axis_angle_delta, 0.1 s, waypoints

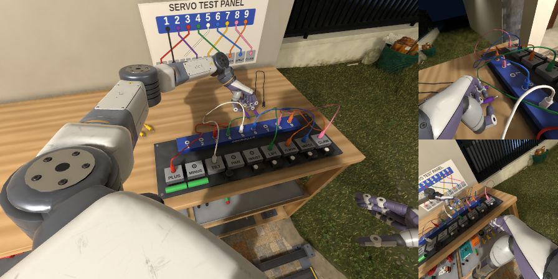R 426 -143 106, -21 82 -53, 98 15 -15, 96, tips 15 -12 123, 21 106 124, 4 106 125, -13 107 122, -28 104 102. L 642 300 27, -29 -34 -89, -77 64 0, 10, tips 17 -29 106, 17 -65 108, 7 -44 74, -10 -41 66, -21 -39 60. Base. Head 40 50. Camera 110 49 526, 49 41 -77, 64 -77 0

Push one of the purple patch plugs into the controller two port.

right position: -0.1 0.0 0.0; rotation: -0.91 -0.07 0.40 0.3; thumb: 0.0 0.0 0.0
left position: 1.0 -0.6 -2.2; rotation: -0.70 0.54 -0.47 1.5; gripper: 1.1; index: 0.0 0.0 -0.1; middle: 0.0 0.0 0.0; ring: 0.0 0.0 0.0; little: 0.0 0.0 -0.1
base: 0.0 0.0 0.0
head: -0.2 -0.1
